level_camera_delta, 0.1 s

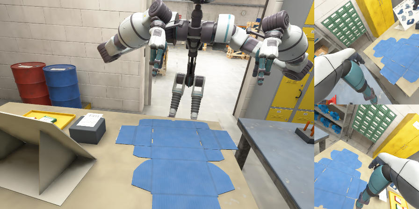R 12 180 730, -1 100 0, -18 0 -98, 83, tips 22 -12 152, 21 128 153, 8 54 93. L 461 190 718, -1 100 0, 34 1 94, 83, tips 22 13 152, 22 -128 153, 8 -54 93. Base. Camera 498, 3 44 90, 100 -6 0

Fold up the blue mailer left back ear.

R509532490500480499496t500502501i500496501m500500500 L486521484499512500492t500495501i500510502m500500499 B500500500
